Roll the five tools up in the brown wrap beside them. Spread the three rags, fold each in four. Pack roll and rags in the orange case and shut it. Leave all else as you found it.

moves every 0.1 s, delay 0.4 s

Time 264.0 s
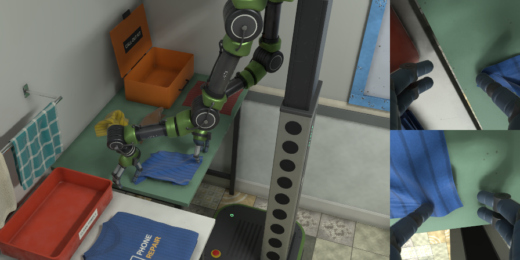C538 R512844659502600507534493594055t500464646i512535646m488536647e584760719 L437843615484598487577520561053t500535645i512465647m488465646e514756612

hold
L500503501
Lt500505501
hold
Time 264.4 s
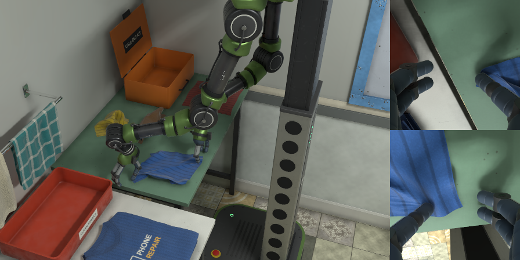C538 R512844658502600507534493594055t500464646i512535646m488536647e584760719 L436843617484598487576520562052t500534646i512465647m488465646e513756613

R501504500
R500500500 Lt500505501
R500495500502500500500
R497488500
R494482500503500501500t500499500
R489480502503500501500t500504499 Lt500505501
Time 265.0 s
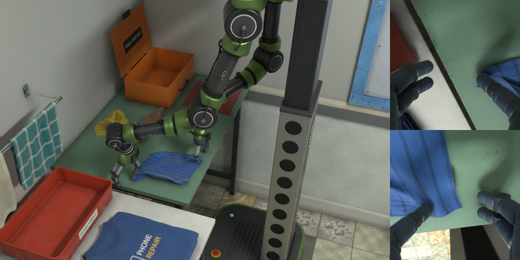C538 R512844659502600507534492594056t500462646i512535646m488536647e584760719 L436843618484598487576521562054t500536645i512465647m488465646e512756613

R482483505503499501500t500505499
R473487507503498500500
R467492509
R462495511502498499500
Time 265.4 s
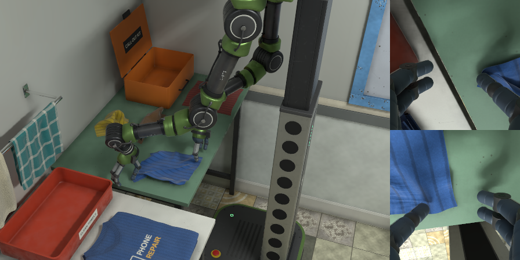C538 R510839659501599510534490593059t500459646i512535646m488536647e583760719 L436843618484598487576521562054t500536645i512465647m488465646e512756613

R459496512503498498500
R457496513503498498500
R457497513503498498500
R458497513502498499500
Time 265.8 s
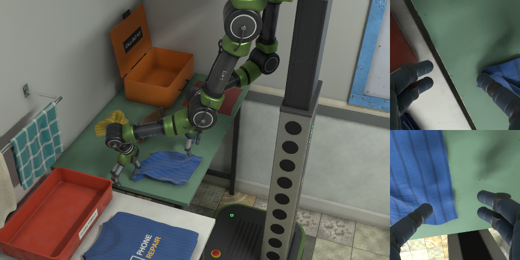C538 R499835662502599513532487594055t500463645i512535646m488536647e577760714 L436843618484598487576521562054t500537646i512465647m488465646e512756613

R459497513502497499500
R460498512503498499500
R462499512503498499500
R467501510502498499500
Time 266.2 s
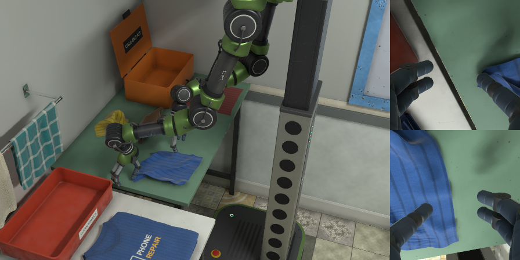C538 R484834667504599516530483594055t500463645i512535646m488536647e564759709 L436843618484598487576520562054t500537646i512465647m488465646e512756613

R473503508
R481507506501499500500
R487509505
R492509503
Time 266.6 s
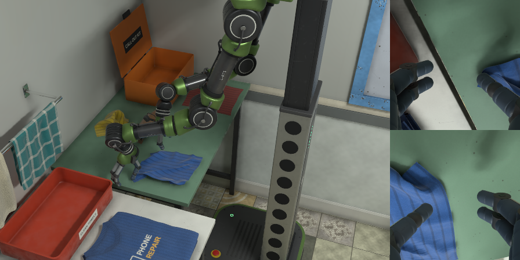C538 R472834671505598519527480594055t500463645i512535646m488536647e554756706 L436843618484598487576520562054t500537646i512465647m488465646e512756613

R494507502
R497504501
hold
hold
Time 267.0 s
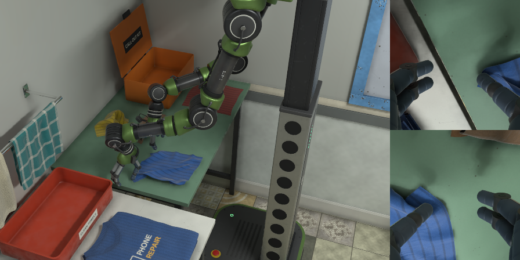C538 R465837673505598520526479594055t500463645i512535646m488536647e545753704 L436843618484598487576520562054t500537646i512465647m488465646e513756613

hold
R501501500
R501503500
R501505500 Lt500505500
R500506500
R500506500
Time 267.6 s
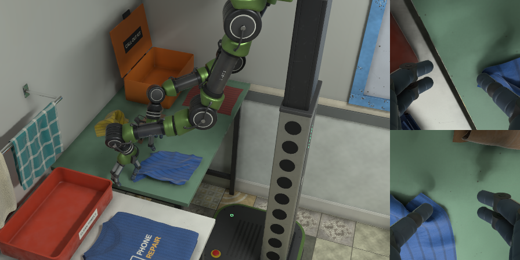C538 R463838673505598520526479594055t500463645i512535646m488536647e543752704 L436843618484598487576520562054t500537646i512465647m488465646e513756613

R501506500 Lt500505501
R501507500
R501507501
R501506501
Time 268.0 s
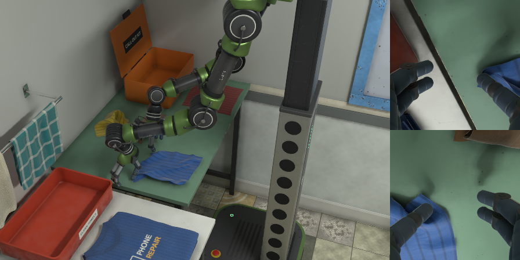C538 R463840673505598520526479594055t500463645i512535646m488536647e542752704 L436843618484598487576520562054t500537645i512465647m488465646e513756613

R501504501
R501503502
R501502504500501500500
R501502508t500499501
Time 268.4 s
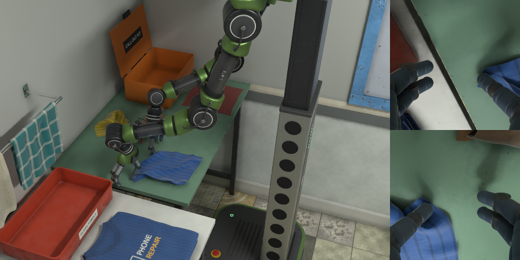C538 R463842673505598520526479594055t500463645i512535646m488536647e541751703 L436843618484598487576521562054t500537645i512465647m488465646e513756613

R502502510
R502502511501501499500
R502503511501502499500
R502503512
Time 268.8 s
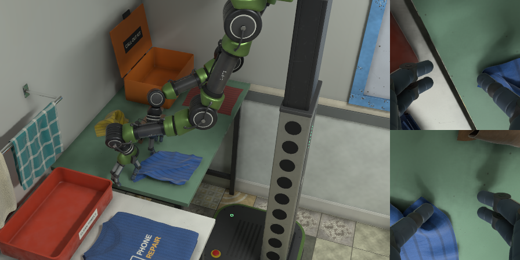C538 R463843673505598520526480594055t500464645i512535646m488536647e541751703 L436843618484598487576521562054t500537645i512465647m488465646e513756613

R502503512501502500500 Lt500505502
R501503512
R501503512
R500503511501501499500 Lt500505501
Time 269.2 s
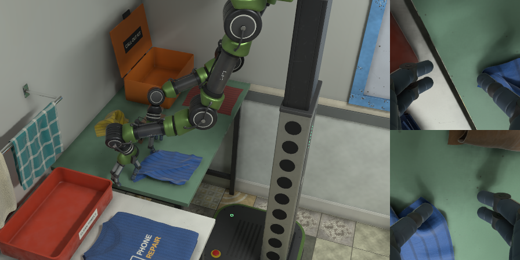C538 R463843676505598519527480594056t500463645i512535646m488536647e541751705 L436843618484598487576521562054t500537645i512465647m488465646e513756613

R499503511
R498503511t500501501
R498502511501501500500 Lt500505500
R499502510
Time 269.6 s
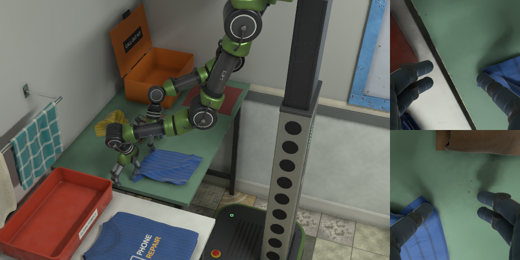C538 R463843679505598519529480594056t500463645i512535646m488536647e542752706 L436843618484598487576520562054t500536646i512465647m488465646e512756613

R500503508502501500500
hold
hold
hold
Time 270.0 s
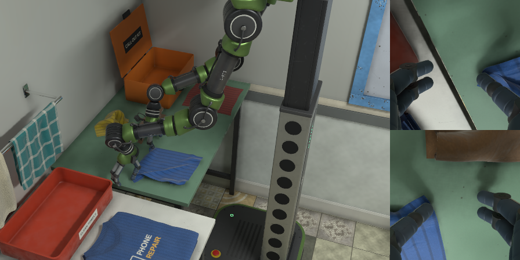C538 R462843682506598519530481593055t500464646i512535646m488536647e541752707 L436843618484598487576520562054t500536646i512465647m488465646e512756613

Rt500499500
L502503501
L502500501
L502496500
L503491500t500505500
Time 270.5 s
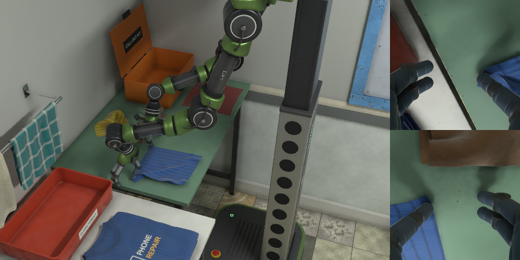C538 R461843684506598519530480593055t500464646i512535646m488536647e541752707 L436843618484598487576521562054t500537646i512465647m488465646e512756613

Rt500499500 L503485500
L505482499500499500500t500498500
L509483498500498500500t500496500
L515485496500497500500t500496500
L522488495500496500500
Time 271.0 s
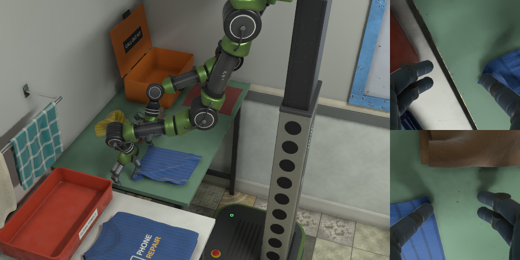C538 R461843684506598519530480593055t500464645i512535646m488536647e541752707 L436841618484598487576521562059t500541646i512465647m488465646e514756613

R502502502 L530490493500495500500t500498500
L535492491500493500500
L539493489500492500500
L541494488500492500500
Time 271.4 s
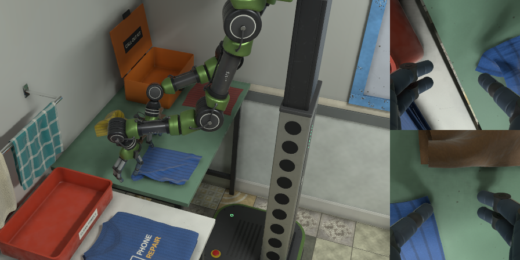C538 R461843684506598519531480593055t500464645i512535646m488536647e542752707 L440835616484598486574521564056t500538646i512465647m488465646e521758613

L542494489500492500500
L542495489500492500500
L542495489500492500500
L541495489499492500500
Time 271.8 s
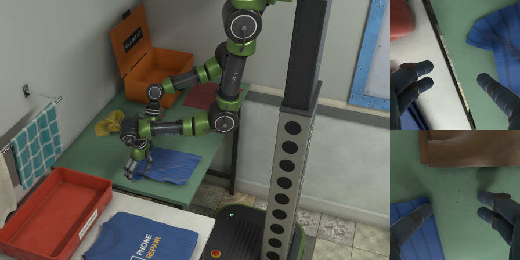C538 R461843684506598519531480593055t500463645i512535646m488536647e541752707 L451833613485598485568521570054t500537646i512465647m488465646e531760612

L534495490499494500500
Rt500499501 L526496493499495500500
L516498496
hold
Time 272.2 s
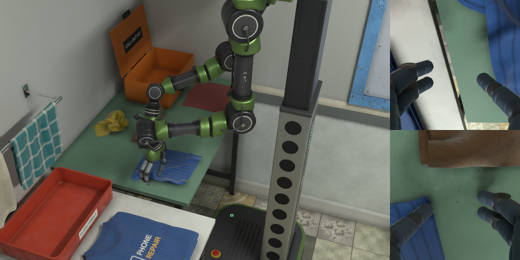C538 R461843684506598519531480593055t500463645i512535646m488536647e541752707 L468831608487598484560521577054t500537646i512465647m488465646e550760614

Rt500500501
hold
hold
hold
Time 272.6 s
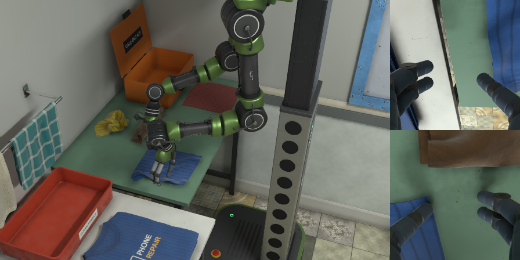C538 R461843684506598519531480593055t500463646i512535646m488536647e541752707 L475830606487598483557521580054t500537646i512465647m488465646e556759615

Rt500499500
L501499501
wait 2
R502501502 L501497501
R502495502e497491499 L501491501e499492500
R502489502e497484499 L501486501e499485500
R501485501e497481499 L501484500e498483500
R501488500500500500500e498487499 L501489500e498488500
Rt500501500
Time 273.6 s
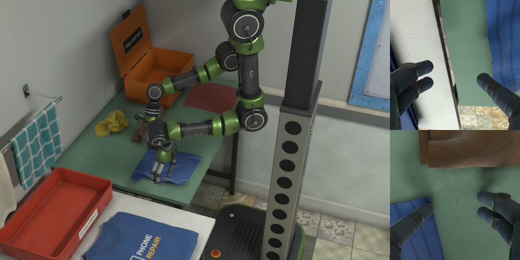C538 R461843684506598519531480593055t500463646i512535646m488536647e541752707 L475829606488598483557521580054t500537646i512465647m488465646e556759615

hold
hold
R502497500500497500500
R504494499500492500500t500499500i500501500m500501500
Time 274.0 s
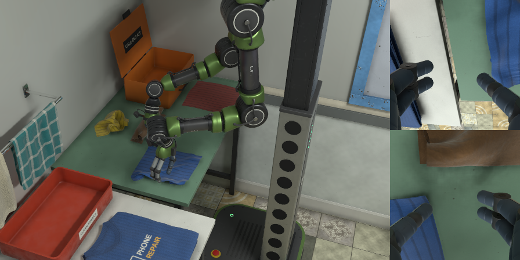C538 R461839685506598520531479593056t500463646i512535646m488536647e541747707 L475825606488598483557521579054t500537646i512465647m488465646e556754615

R506491497499486500500
R508490495499482500500t500496500i500504500m500504500
R510491493498480501500i500504500m500504500
R512494491497479501500t500496500i500504500
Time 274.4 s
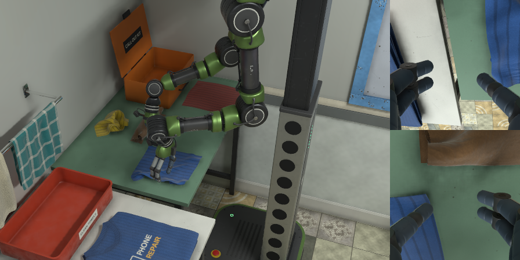C538 R461838684506598520529479594055t500463646i512536646m488536647e541746707 L474824606488598483557521580054t500537646i512465647m488465646e556754615

R513497489497479501500t500494500i500506500m500506500
R512498488496479501500t500496500i500504500m500504500
R513500488496479500500t500493500i500507500m500508500
R513500488496479500500t500496500i500504500m500504500
